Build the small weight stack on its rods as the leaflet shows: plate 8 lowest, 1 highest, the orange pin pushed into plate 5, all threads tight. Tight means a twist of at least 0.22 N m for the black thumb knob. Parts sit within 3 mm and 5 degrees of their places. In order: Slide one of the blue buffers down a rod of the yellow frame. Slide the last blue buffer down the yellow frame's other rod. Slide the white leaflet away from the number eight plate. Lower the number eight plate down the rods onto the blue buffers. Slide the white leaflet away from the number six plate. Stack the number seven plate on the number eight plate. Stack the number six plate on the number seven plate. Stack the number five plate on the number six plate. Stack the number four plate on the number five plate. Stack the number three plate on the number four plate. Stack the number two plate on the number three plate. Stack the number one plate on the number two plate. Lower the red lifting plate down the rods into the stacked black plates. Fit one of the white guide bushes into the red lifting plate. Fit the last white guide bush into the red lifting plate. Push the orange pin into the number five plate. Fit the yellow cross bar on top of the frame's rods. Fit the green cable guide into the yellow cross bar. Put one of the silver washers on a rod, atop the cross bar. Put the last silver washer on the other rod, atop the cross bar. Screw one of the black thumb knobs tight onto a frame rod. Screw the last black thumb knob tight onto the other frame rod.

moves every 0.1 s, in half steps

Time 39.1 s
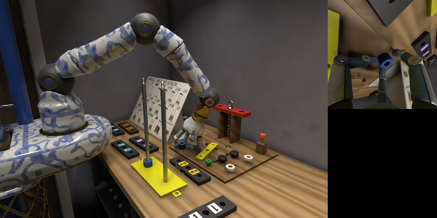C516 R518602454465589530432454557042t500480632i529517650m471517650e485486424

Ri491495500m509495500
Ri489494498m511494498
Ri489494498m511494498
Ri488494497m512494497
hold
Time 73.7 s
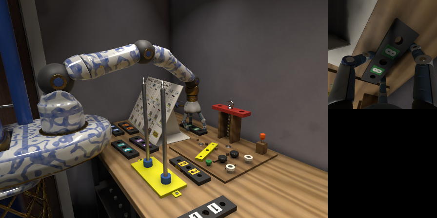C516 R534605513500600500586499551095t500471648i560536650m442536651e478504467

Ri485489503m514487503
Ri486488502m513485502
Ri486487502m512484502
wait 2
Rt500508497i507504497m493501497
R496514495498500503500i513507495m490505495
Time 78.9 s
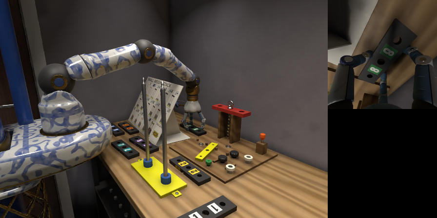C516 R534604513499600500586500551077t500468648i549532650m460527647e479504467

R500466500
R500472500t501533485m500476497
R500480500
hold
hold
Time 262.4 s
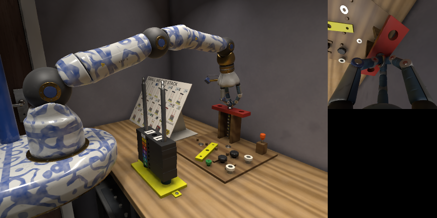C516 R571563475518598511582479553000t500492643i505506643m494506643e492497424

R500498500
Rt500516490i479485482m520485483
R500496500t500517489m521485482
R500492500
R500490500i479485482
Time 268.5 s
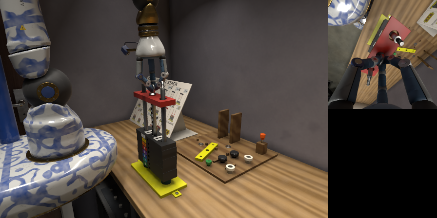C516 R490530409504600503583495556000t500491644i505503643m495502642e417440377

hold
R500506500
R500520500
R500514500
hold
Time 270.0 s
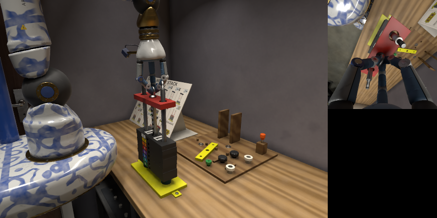C516 R490532409503600502583496556000t500491644i504503642m495502642e418440378

R500510500m520489484
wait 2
R500498500
R500486500
R500484500501500498500
R498486499503500495500
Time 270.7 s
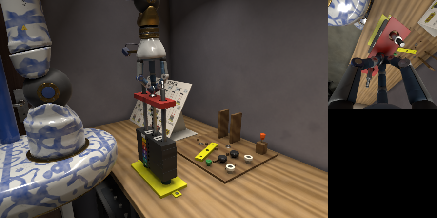C516 R490531409503600502583496556000t500491644i504503643m495502642e418440378

hold
R500494500
R500506500
R500516500
R500512500
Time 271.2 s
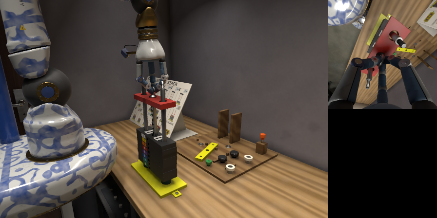C516 R490532409505600503583494556000t500492644i504503643m495503642e417440377

hold
hold
hold
R500498500
R500486500
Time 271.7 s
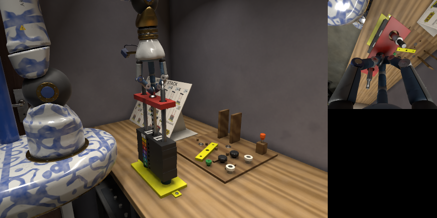C516 R490532409505600503583494556000t500491644i504503643m495502642e417440377

R500484500498500503500
R500486500497500505500
hold
R500494500
R498506499
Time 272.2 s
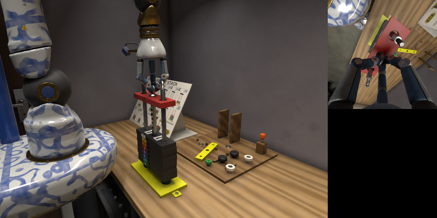C516 R490531409502600502583497556000t500491644i504503643m495502642e418440378

R500516500
R500510500
hold
R498492499
hold
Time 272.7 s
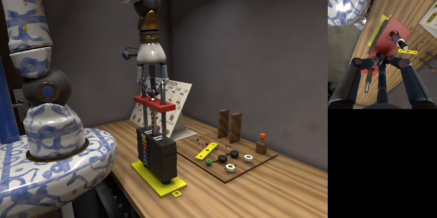C516 R490534409503600502583497556000t500491644i505503643m495502642e419440378

R500496500
R500506500
R500514500
R501510498
hold
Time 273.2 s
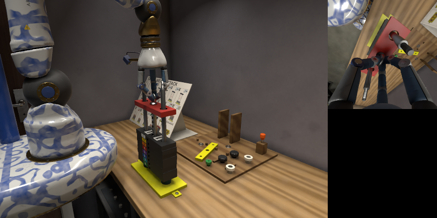C516 R490538409502600502583497556000t500491644i505503643m495502642e421440379

R498492499
hold
R500494500
R500508500
R497518501
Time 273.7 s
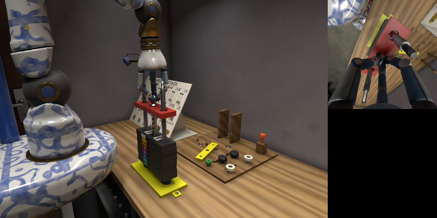C516 R490539409502600502583497556000t500491644i504503643m495502642e422440380

R497512501
hold
hold
R500496500
R500486500
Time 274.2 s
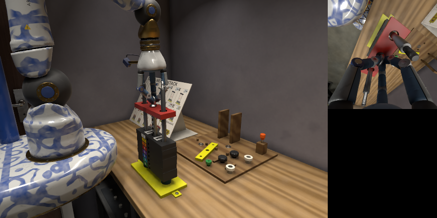C516 R490539409502600502583497556000t500491644i504503643m495502642e422440380

R500484500499500502500
hold
R500492500499500502500
R500494500
R500504500
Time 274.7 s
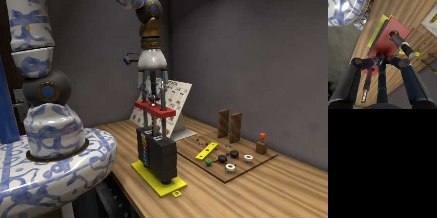C516 R490539409501600501583498556000t500491644i504503643m495502642e422440380

R498514499
R498510499
hold
hold
R500506500
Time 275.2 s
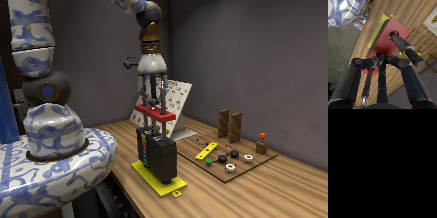C516 R490542409502600501583498556000t500491644i504503643m495502642e423440380

R500516500
R500512500
hold
hold
hold
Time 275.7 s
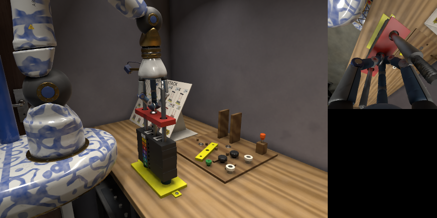C516 R490545409501600501583498556000t500491644i504503643m495502642e425440381

R500506500
R498518499
R498514499
hold
hold
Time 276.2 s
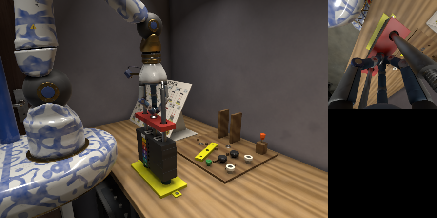C516 R490549409501600501583498556000t500491644i504503643m495502642e427440382

R500506500
R500520500
R500514500
R498500499
hold
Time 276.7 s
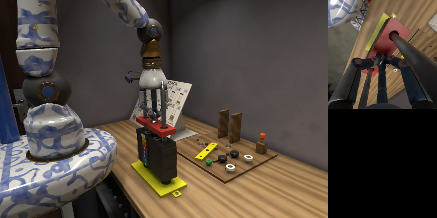C516 R490553409501600501583498556000t500491644i504503643m495502642e430440384

hold
R500506500
R500518500
R500514500
hold
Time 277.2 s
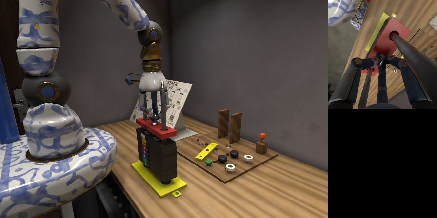C516 R490555409501600501583498556000t500492644i504503643m495503642e432440385

hold
hold
R498496499
R498486499
R498484499
R500486500499500502500
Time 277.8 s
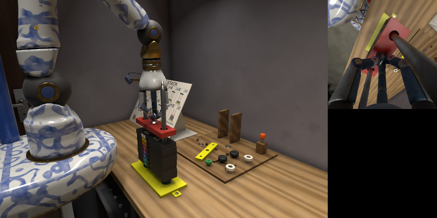C516 R490553409501600501583499556000t500491644i504503643m495502642e430440384

hold
R500494500
R498506499
R498516499
R500510500
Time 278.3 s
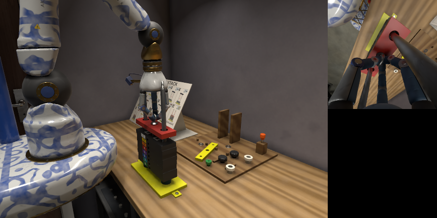C516 R490555409501600500583499556000t500492644i504503642m495502642e432440385

R498510499
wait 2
R498498499
R498486499
R498484499501500498500
R498486499502500497500
R500490500502500497500
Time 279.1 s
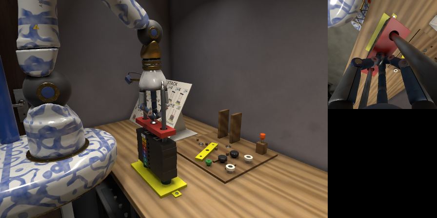C516 R490553409501600501583498556000t500491644i504503643m495502642e430440384

R502494501
R500506500
R498516499
R498510499
hold
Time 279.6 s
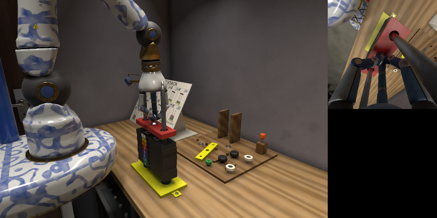C516 R490555409502600502583497556000t500491644i504503642m495502642e431440384

R500510500
hold
R500508500
R500498500
R500486500
R500484500498500503500
R500486500497500505500
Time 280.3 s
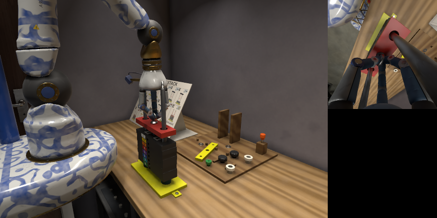C516 R490553409501600501583499556000t500491644i504503643m495502642e430440384

R500492500
R500494500
R498504499
R498516499
R500512500
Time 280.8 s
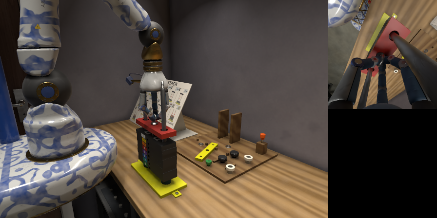C516 R490555409500600500583500556000t500492644i504503642m495502642e432440385

R498510499499500502500
hold
hold
R498498499
R498486499
R498484499501500498500
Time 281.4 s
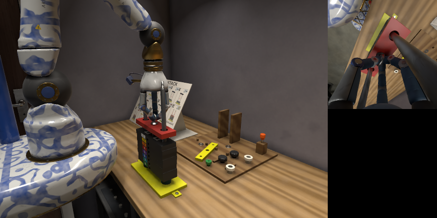C516 R490554409499600500583501556000t500491644i504503642m495502642e432440385

R498486499502500497500
R498492499502500497500
R500494500
R500504500
R500514500
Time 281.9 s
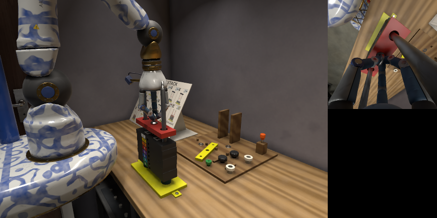C516 R490554409502600501583498556000t500491644i504503642m495502642e431440384

R500512500
hold
hold
hold
R498506499
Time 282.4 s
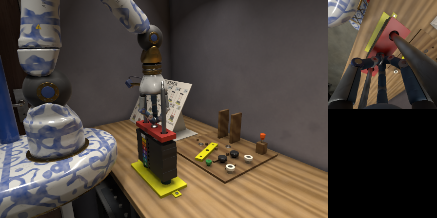C516 R490557409501600501583498556000t500491644i504503643m495502642e433440385

R498518499
R498512499
hold
hold
R500496500
R500504500i480488483
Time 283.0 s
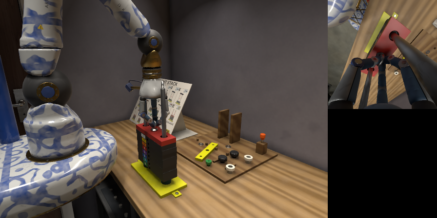C516 R490560409501600501583498556000t500491644i504503642m495502642e435441386

Rt500511493i487492490m513494491
Rt500497500i503501500m498502500
Rt500487502i514508504m487509504
Rt500485503i515508504m486509504
Rt500487502
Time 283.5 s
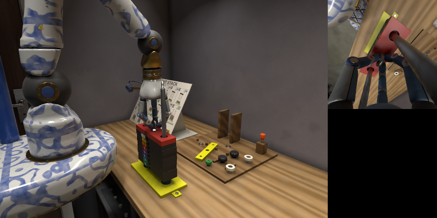C516 R490560409501600501583498556019t500480646i515509645m485509645e435441386

Rt500496501
hold
hold
Rt500501500
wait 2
R500482500
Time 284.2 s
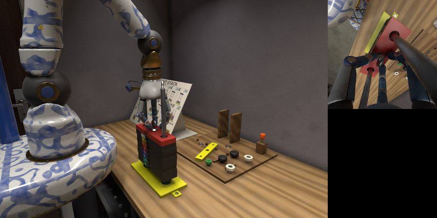C516 R490560409501600501583498556030t500477647i520511647m480512646e435441386

R500464500
R500446500
R500436500
R500446500
R498466499
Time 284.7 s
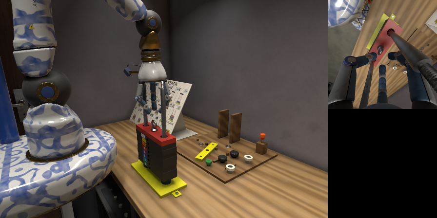C516 R490546409502600501583498556030t500477647i520511647m480512646e426440382

R500484500
R500494500
hold
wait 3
R502500501
hold
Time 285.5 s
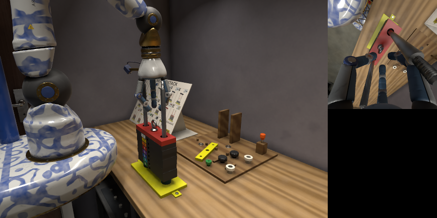C516 R490545409501600501583498556030t500477647i520511647m480512646e425440381

hold
R500500500
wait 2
Rt500497501i502502501m497501501
Rt500483505i515509505m485508505
Rt500462505i533519505m467519505
Rt500453500i540523500m457525500
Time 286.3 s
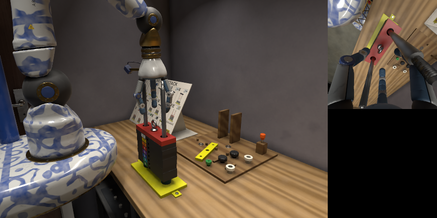C516 R490545409501600501583498556083t500449652i542525653m458524652e425440381

Rt500463496i536521495m464521496
Rt500478495m479512495
Rt500489496
Rm497502498
hold
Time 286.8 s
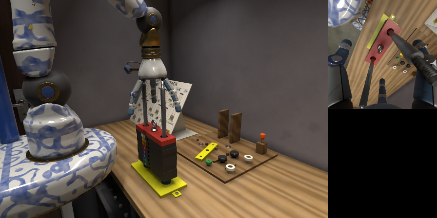C516 R490545409501600501583498556142t500417646i571541647m429541647e425440381

Rt500501500
R504494500500504500500t500512501i495497500m504498500
R512484500501510498500t500514501i491494500m510495500
R526466499503520495500t500511500i491495500m510494500
R543448498503534490500t500507499i492495499m509495499
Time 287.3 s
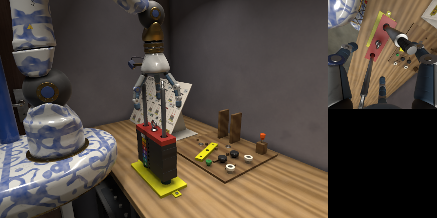C516 R493541409503600502587496549125t500431647i562536647m438536647e425440381

R560448497502548485500t500505499i491495499m509494499
R574462498500556484500t500504500i491495500m510494500
R580492499500560481500t500505500i490494500m511494500
R583528499498562480500t500506500i490494500m511494500
R582560500497562482500t500508500i490494500m511494500
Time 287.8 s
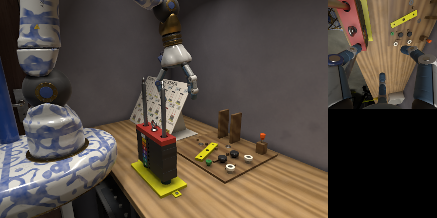C516 R515538408519598495598481495094t500441646i546527647m455526646e433440385

R574584501494556482500t500508500i490494499m511494497
R570598500494552482500t500508500i490494495m510494493
R566600503494548482500t500508500i489494491m510494489
R566604503493548484500t500508500i489494487m511494489
R564602502493546484500t500511495i490494491m510494493
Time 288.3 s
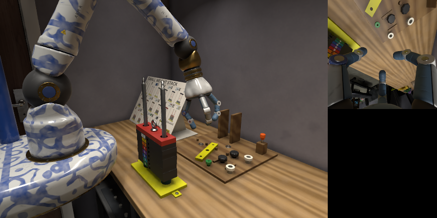C516 R534564409525594479581467452058t500454646i529517635m473516634e458449399

R564602502494546482500t500512491i491495495m509494497
R562596502494544482500t500511488i491495499m505497499
R556588501495540485500t500512491i495497500m505497500
R545572499496532488500t500509495i495497500m504498500
R533552499496524491500t500507498
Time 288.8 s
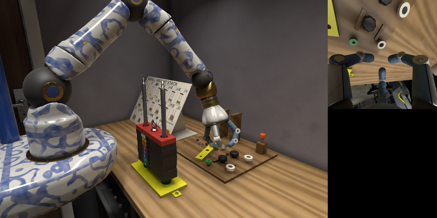C516 R548586408525590465555457428031t500472633i519511633m481511633e476469418

R521534501497514493500t500505500
R512518500498506496500t500505500
R503506499499502497500t500502500
Rt500503498i496498498m504498498
Rt500502500i500500499m501500500
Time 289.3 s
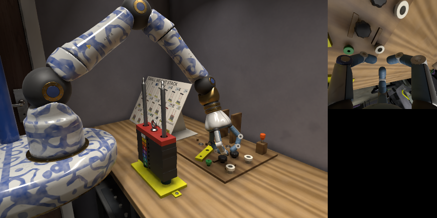C516 R550589408526589463550455426023t500478632i516509632m484509632e479475422

Rt500502500i498499499m502499499
Rt500501500i501501504m499500504
Ri510506506m489506506
Ri511507506
Ri511506505m489506505
Ri508504504m493504504
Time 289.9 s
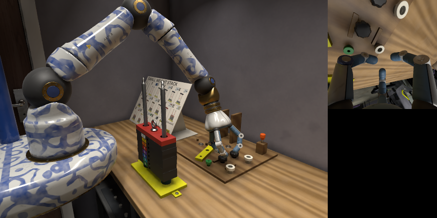C516 R550589408526589463550455426038t500480632i526515639m474515638e479475422

Ri506503504m495503504
Ri505503503m495503503
Ri505503503m495503503
Ri505503503m495503503
Ri504503503m496503503
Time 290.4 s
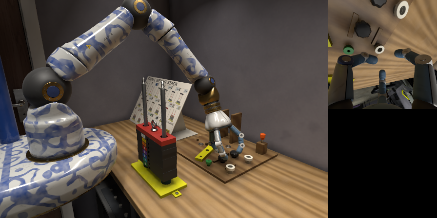C516 R550589408526589463550455426051t500480632i535520644m466520644e479475422

Ri504502503m496503503
hold
Rm498501501
R502506501
R502518504
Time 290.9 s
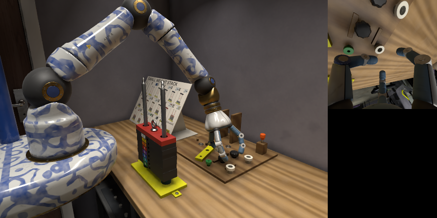C516 R550590409526589463550455426057t500480632i539522647m461523647e479475422

R503532507
R501544505
R502544504
R501534503
R499518502
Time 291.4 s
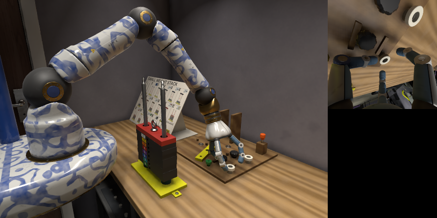C516 R551600410526589462550455426057t500480632i539522647m461523647e482482426

R500506500
hold
hold
hold
Ri490494500m510494501
Ri494497503m506496503
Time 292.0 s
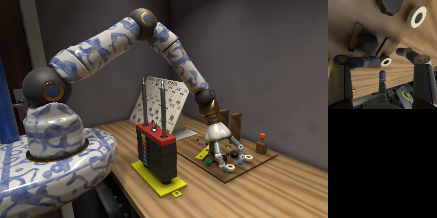C516 R551601410526589463550455426054t500480632i537521647m463522647e483483426

Ri494497503m506496503
Ri494497502m506496502
Ri492496501m507496501
Ri491495501m509495501
Ri491495500m509495500
